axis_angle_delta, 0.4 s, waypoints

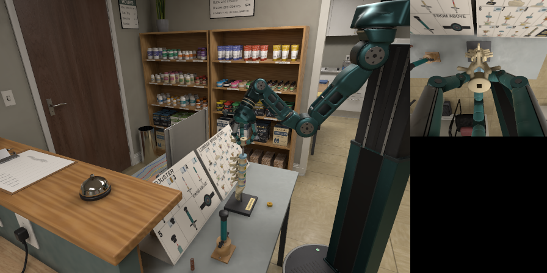R 487 -191 351, 0 0 -100, -97 -25 0, 32, tips 0 -25 152, 24 14 152, -17 10 152. Base. Camera 966 709 780, -29 -88 -37, -95 32 -3

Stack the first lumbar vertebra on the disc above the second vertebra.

position: 0.0 0.0 -0.9; gripper: 1.7; thumb: 0.0 1.2 -0.5; index: -1.8 -0.7 -0.7; middle: 1.5 -0.9 -0.8
base: 0.0 0.0 0.0
